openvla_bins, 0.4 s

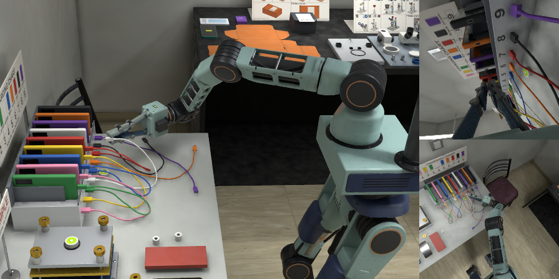R -284 -10 1727, -75 34 -57, -3 84 54, 12. Base. Camera 1041, 4 -85 -53

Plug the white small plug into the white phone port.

106 130 127 126 125 128 0 128 128 128
